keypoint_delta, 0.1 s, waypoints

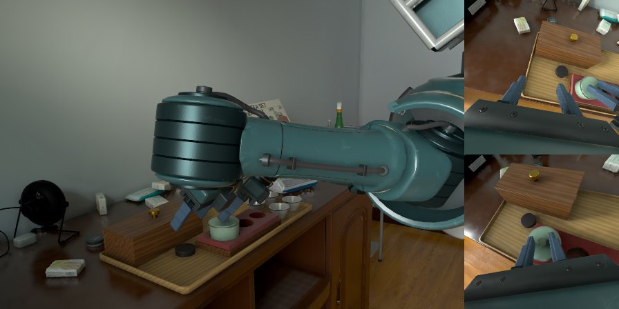R -34 351 914, -69 73 4, 6 0 100, 29. L -96 296 757, -53 76 38, 58 0 81, 62. Base. Camera 438, -1 22 97, 100 4 0

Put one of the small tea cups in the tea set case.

R501495500498500501499500501 L498500504502502497503503497 B500500500
